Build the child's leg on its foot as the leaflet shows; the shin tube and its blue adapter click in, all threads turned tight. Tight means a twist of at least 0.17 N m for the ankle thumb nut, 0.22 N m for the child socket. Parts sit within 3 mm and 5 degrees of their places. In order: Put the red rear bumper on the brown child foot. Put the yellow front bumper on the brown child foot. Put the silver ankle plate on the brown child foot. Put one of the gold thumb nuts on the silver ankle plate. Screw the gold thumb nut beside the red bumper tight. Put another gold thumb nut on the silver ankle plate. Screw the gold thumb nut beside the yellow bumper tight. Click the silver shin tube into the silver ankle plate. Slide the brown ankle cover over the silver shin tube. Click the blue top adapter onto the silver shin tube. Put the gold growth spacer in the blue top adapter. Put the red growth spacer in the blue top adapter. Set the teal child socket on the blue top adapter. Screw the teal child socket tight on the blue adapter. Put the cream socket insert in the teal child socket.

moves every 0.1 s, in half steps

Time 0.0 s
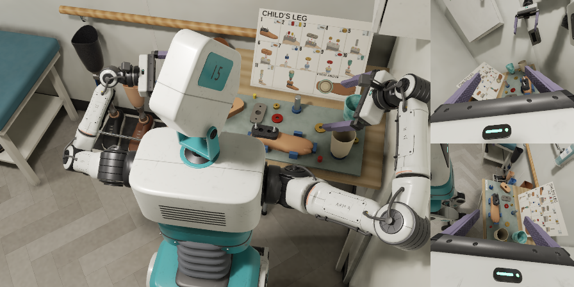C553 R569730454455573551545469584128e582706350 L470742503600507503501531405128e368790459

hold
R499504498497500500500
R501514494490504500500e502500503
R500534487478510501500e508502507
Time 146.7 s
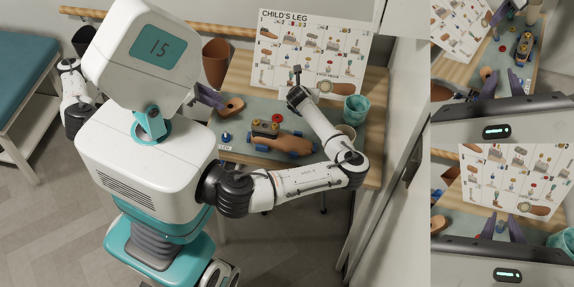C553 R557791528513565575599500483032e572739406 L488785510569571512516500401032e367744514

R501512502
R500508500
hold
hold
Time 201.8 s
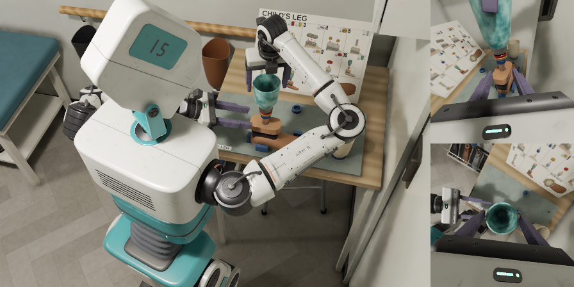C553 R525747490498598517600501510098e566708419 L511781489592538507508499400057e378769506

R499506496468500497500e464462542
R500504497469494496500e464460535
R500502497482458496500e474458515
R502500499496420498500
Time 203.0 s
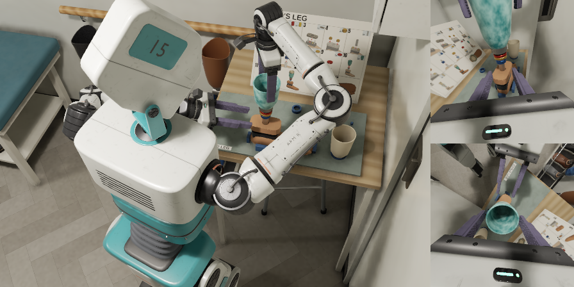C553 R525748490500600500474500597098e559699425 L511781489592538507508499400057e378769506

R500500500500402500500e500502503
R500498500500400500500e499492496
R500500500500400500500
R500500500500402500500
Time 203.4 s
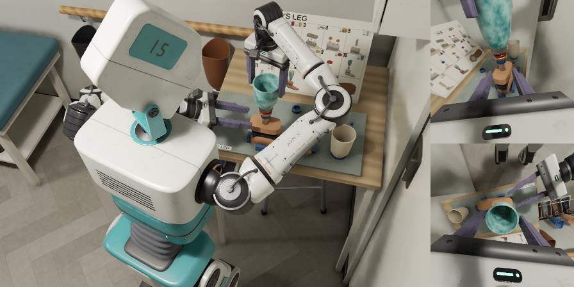C553 R525748490500600500415500552098e559699425 L511781489592538507508500400057e378769506

R500502500498402501500e501508504
R500500500500406500500
R500500500500432500500
R500500500500462500500
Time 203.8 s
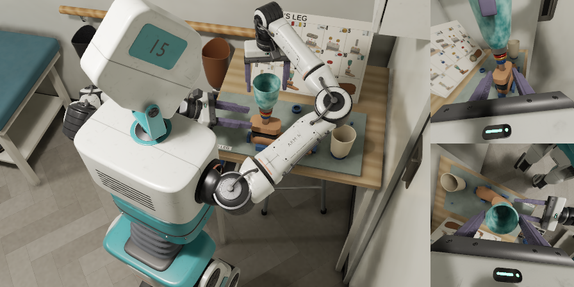C553 R525748490500600500400500496098e559701426 L511781489592538507508500400057e378769506

R500500500500482500500
hold
hold
hold
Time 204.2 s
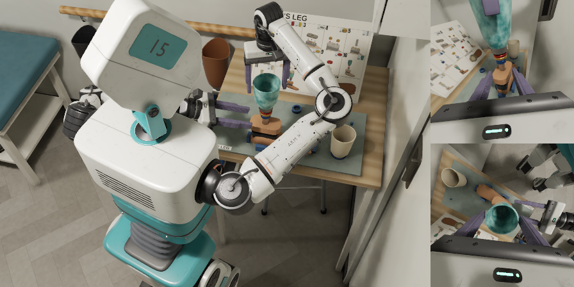C553 R525748490500600500400500491098e559701426 L511781489592538507508499400057e378769506

L525500504
L549500506
L555500504
L547502502
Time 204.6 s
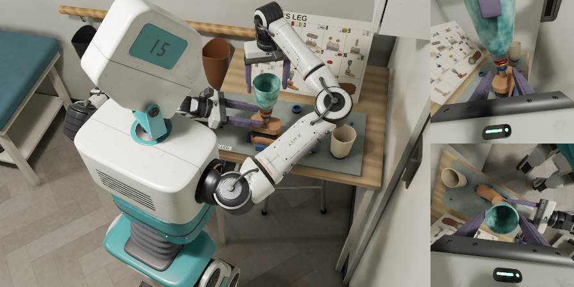C553 R525748490500600500400500491098e559701426 L521781490592538507508499400057e387770506

L534500502
L524500502
L516500501
L510500500
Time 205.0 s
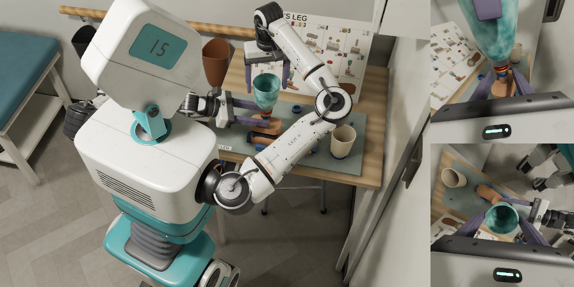C553 R525748490500600500400500491098e559701426 L526781490592538507508499400057e393771506

hold
hold
L498500501500500500468
hold
L500500500
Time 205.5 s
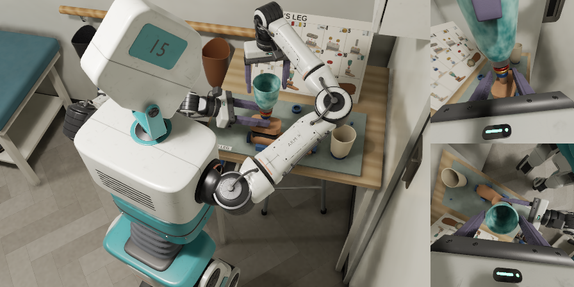C553 R525748490500600500400500491098e559701426 L526781490592538507508499400048e393771506

hold
hold
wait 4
R501500502500498500484
hold
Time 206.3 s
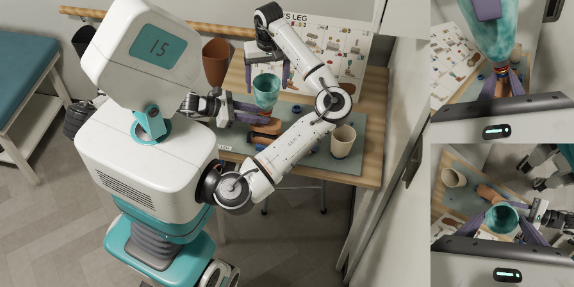C553 R525748490500600500400500490098e559701426 L526781490592538507508499400033e393771506

hold
hold
hold
hold
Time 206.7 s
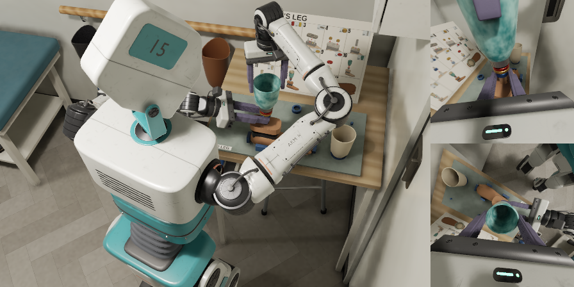C553 R525748490500600500400500490085e559701426 L526781490592538507508499400033e393771506

R500500500500508500500
R500500500500546500500
R500500500500586500500
R500500500500604500500
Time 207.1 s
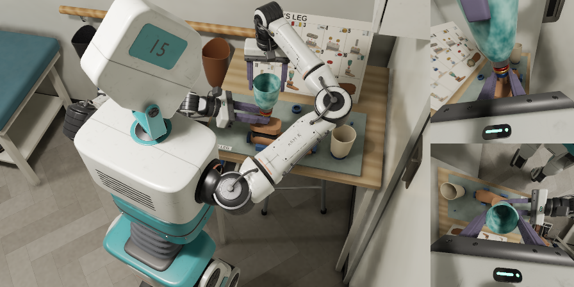C553 R525748490500600500403500524085e559700426 L526781490592538507508499400033e393771506

R500500500500608500500e496484495
R500500500499608498500
R500500500499608498500
R500500500499608498500e495480494
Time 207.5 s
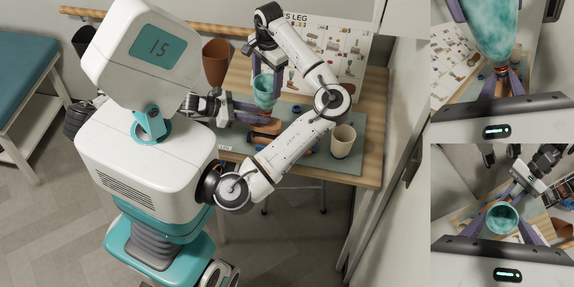C553 R525748490500600500452500588085e558697425 L526781490592538507508499400033e393771506

R500500500499606498500
R500500500499606498500
R500500500500608500500
R500500500500608500500e494480492
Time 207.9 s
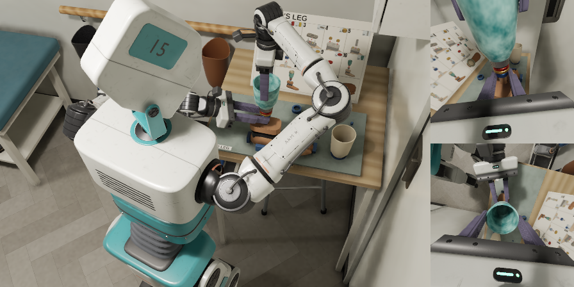C553 R525748490500600500531500595085e557694424 L526781490592538507508499400033e393771506

R500500500500608500500
R500500500499608498500
R500500500499608498500
R500500500502606499500e491478492
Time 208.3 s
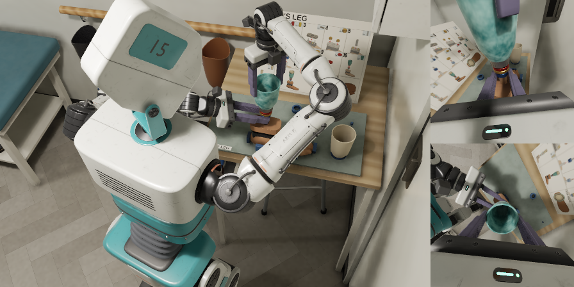C553 R525748490500600499591500542085e556689422 L526781490592538507508499400033e393771506

R500500500502606499500
R500500500500608500500
R500500500499608498500
R500500500499608498500e485474494
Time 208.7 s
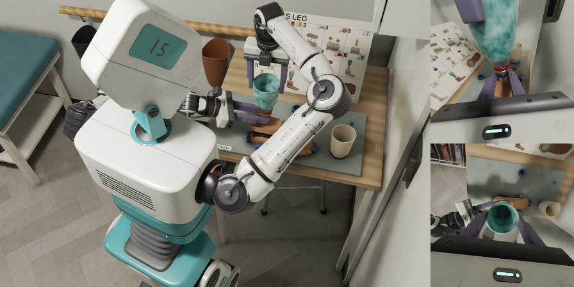C553 R525748490499600500592500462085e554685421 L526781490592538507508499400033e393771506

R500500500499608498500
R500500500499606498500
R502500499499606498500
R502500499499608498500
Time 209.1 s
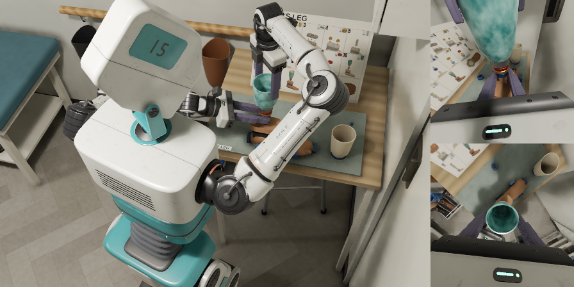C553 R525748490499600500535500406085e551680419 L526781490592538507508499400033e393771506

R502500499499608498500e476472495
R500500500499608498500
R500500500499600498500
R500500500499562498500
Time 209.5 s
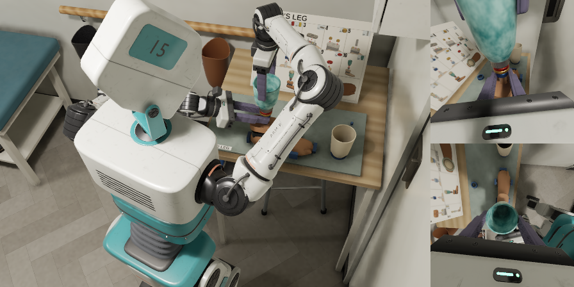C553 R525748490500600500465500406085e546675418 L526781490592538507508499400033e393771506

hold
hold
hold
R500500500498500501513
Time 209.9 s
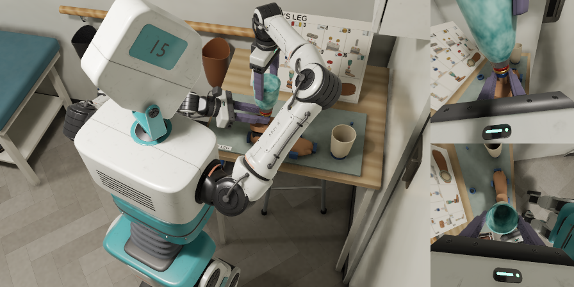C553 R525748490500600500449500414085e546674418 L526781490592538507508499400033e393771506

hold
hold
R499500498
R499500498500500500500
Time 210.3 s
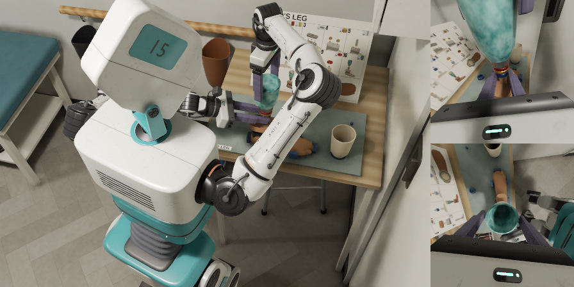C553 R525748490500600500449500414098e546674418 L526781490592538507508499400033e393771506

hold
R502500499500476500500
R502500499500434500500
R500500500498406501500
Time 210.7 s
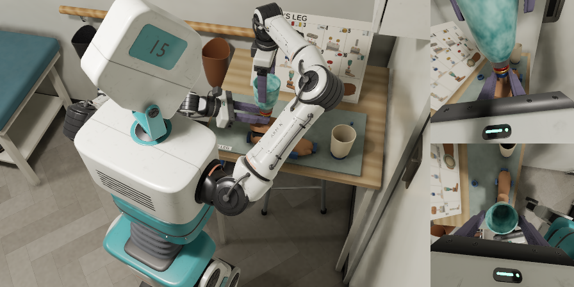C553 R525748490500600500480500402098e547676418 L526781490592538507508499400033e393771506

R500500500498398501500
R501500502500398500500e515520504
R500500500501398502500
R500500500500398500500
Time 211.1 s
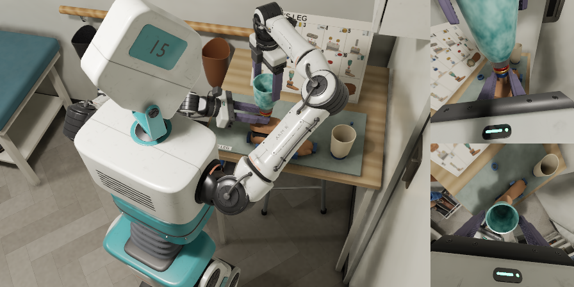C553 R525748490500600500555500416098e551681420 L526781490592538507508499400033e393771506

R500502500500398500500
R500500500500396500500e511516504
R500500500500396500500
R500500500500398500500
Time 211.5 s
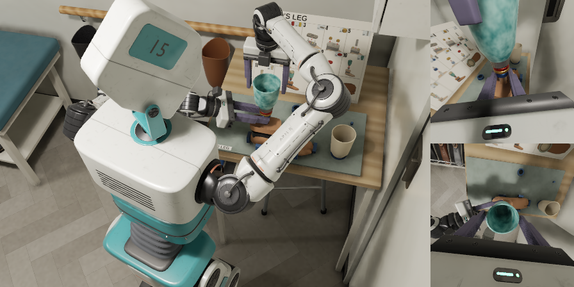C553 R525748490501600500598499480098e554685421 L526781490592538507508499400033e393771506

R500500500498398501500
R500500500498398501500
R500502500501398502500e508516504
R500500500501398502500
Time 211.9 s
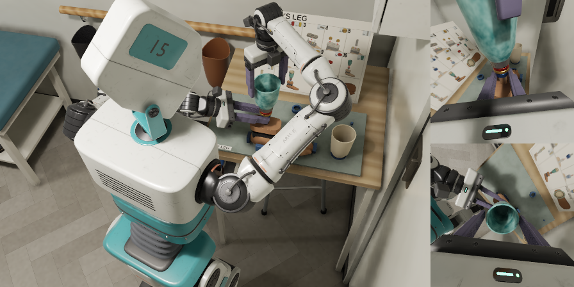C553 R525748490500600500584500555098e556690422 L526781490592538507508499400033e393771506

R500500500500396500500
R501500502500396500500
R500500500500398500500
R500500500500398500500e502510506
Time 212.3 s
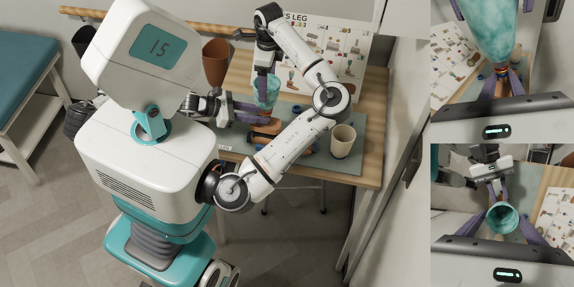C553 R525748490500600500520500598098e558694424 L526781490592538507508499400033e393771506

R500500500500398500500
R500500500500398500500
R500500500500396500500
R500500500500396500500
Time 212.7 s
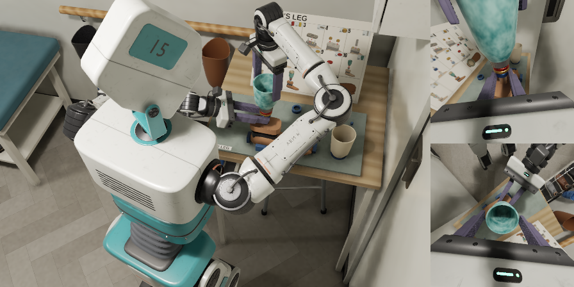C553 R525748490500600500445500583098e558697425 L526781490592538507508499400033e393771506

R500502500500398500500e500510507
R500500500499398498500
R500500500499398498500
R498500501500420500500
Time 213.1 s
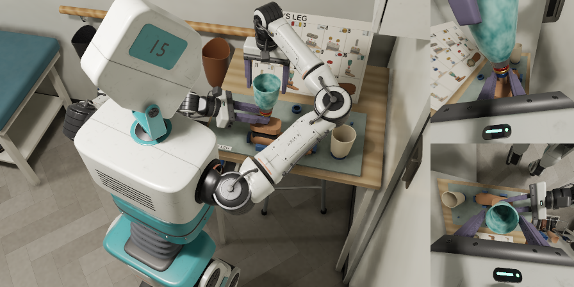C553 R525748490500600500403500522098e559700426 L526781490592538507508499400033e393771506

R500500500500462500500
hold
hold
R500500500500500500484
hold
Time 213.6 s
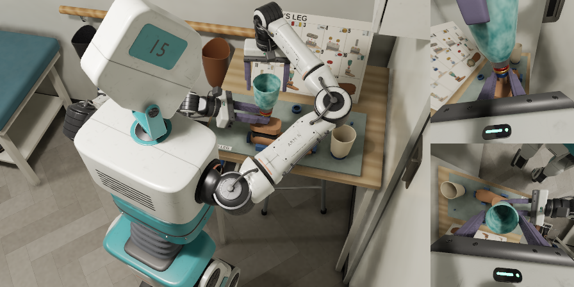C553 R525748490500600500401500513098e559701426 L526781490592538507508499400033e393771506

hold
hold
hold
hold
R500500500500526500496
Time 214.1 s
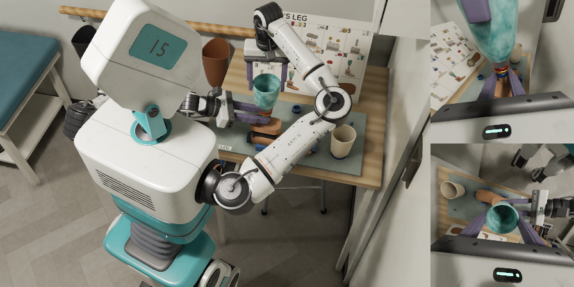C553 R525748490500600500401500515085e559701426 L526781490592538507508499400033e393771506

R500500500500570500500e498486494
R500500500500598500500
R500500500500606500500
R500500500500606500500
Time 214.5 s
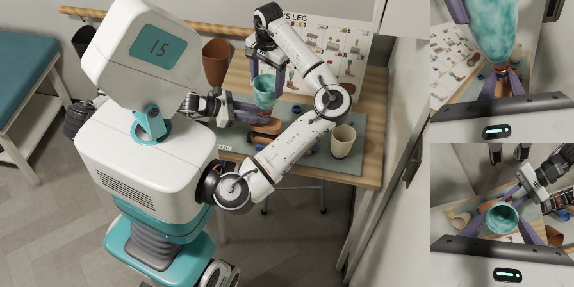C553 R525748490500600500437500577085e558698425 L526781490592538507508499400033e393771506

R500500500500608500500
R500500500500608500500e495480494
R500500500500606500500
R500500500500606500500
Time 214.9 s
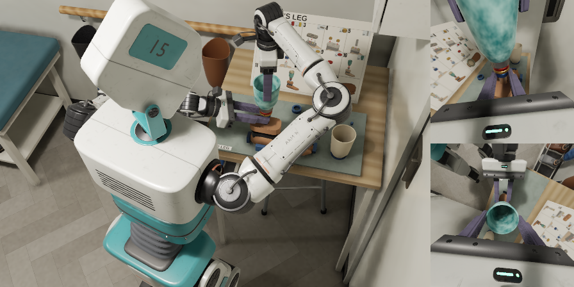C553 R525748490500600500513500599085e558695424 L526781490592538507508499400033e393771506

R500500500499608498500
R500500500499608498500e492480493
R500500500502608499500
R500500500502608499500
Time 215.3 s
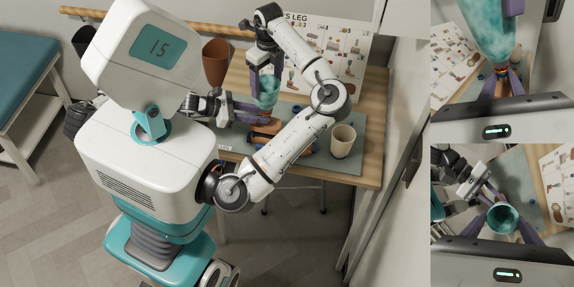C553 R525748490500600500582500558085e556691423 L526781490592538507508499400033e393771506

R500500500500608500500
R500500500499606498500e491478494
R500500500499606498500
R500500500499608498500
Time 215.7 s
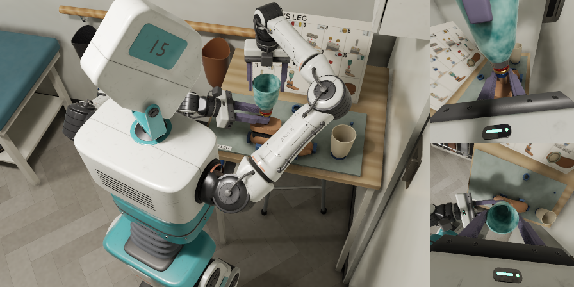C553 R525748490500600500598500480085e555687421 L526781490592538507508499400033e393771506

R502500499500608497500e487476492
R502500499500608497500
R500500500499608498500
R500502500499606498500
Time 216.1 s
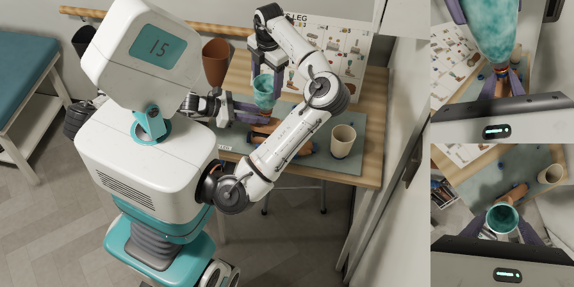C553 R525748490499600500560501420085e552682420 L526781490592538507508499400033e393771506

R502502499499606498500e479472496
R502502499499608498500
R502502499499608498500
R500502500499606498500
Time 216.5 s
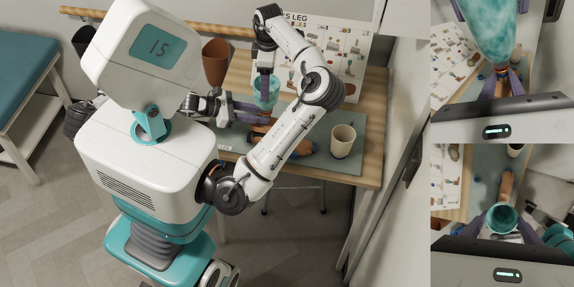C553 R525748490500600501472501404085e548677418 L526781490592538507508499400033e393771506

R502502499497606500500
R500502500497584500500
R500500500498540501500
hold
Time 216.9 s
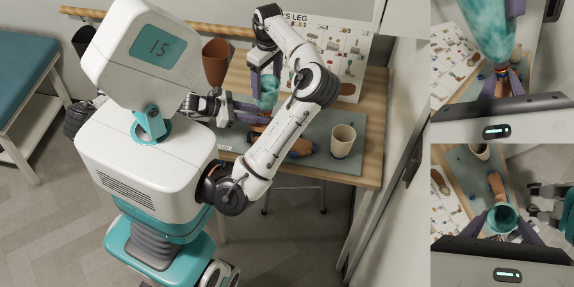C553 R525748490500600500431500428085e545673418 L526781490592538507508499400033e393771506

R499500498500500500500
L500500500502500499500
hold
R500500500498500501500
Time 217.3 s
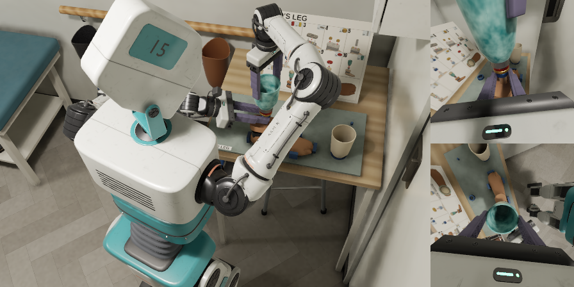C553 R525748490500600500431501428085e545673418 L526781490592537507508500400033e393771506

hold
hold
R500500500498500501512
hold
hold
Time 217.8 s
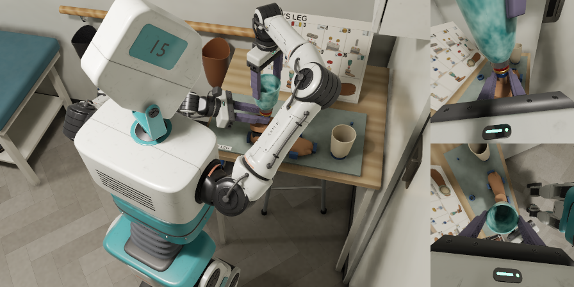C553 R525748490500600500431500428085e545673418 L526781490592537507508499400033e393771506

hold
hold
R500500500500500500500
R500500500500476500500
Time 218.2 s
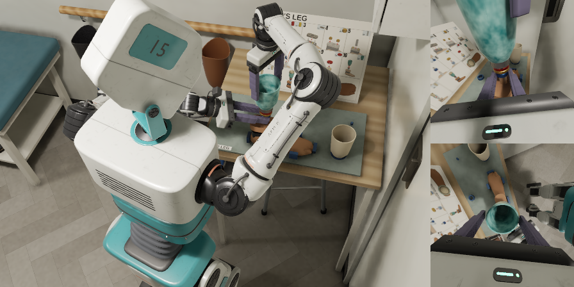C553 R525748490500600500431500428097e545673418 L526781490592537507508500400033e393771506

R500500500500432500500
R502502499500402500500
R502502499500394500500e518520504
R500500500500392500500
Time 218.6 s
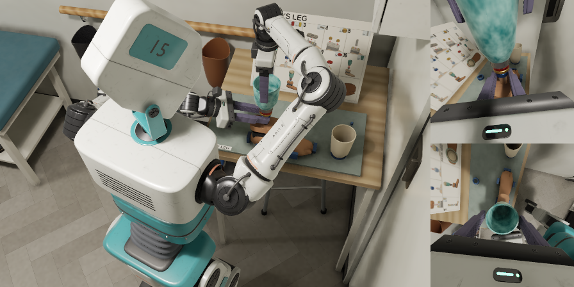C553 R525749490500600500488500401097e549677419 L526781490592537507508500400033e393771506

R500498500500392500500
R500500500498394501500
R500500500498394501500
R500500500500394500500e512518503
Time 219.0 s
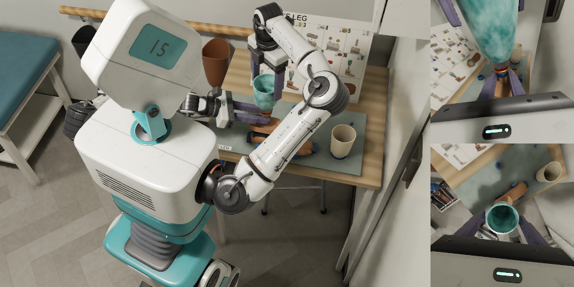C553 R525748490500600499565499424097e552683421 L526781490593537507508500400033e393771506

R500500500501392502500
R500500500501392502500
R500502500500394500500
R500500500500394500500e506516505
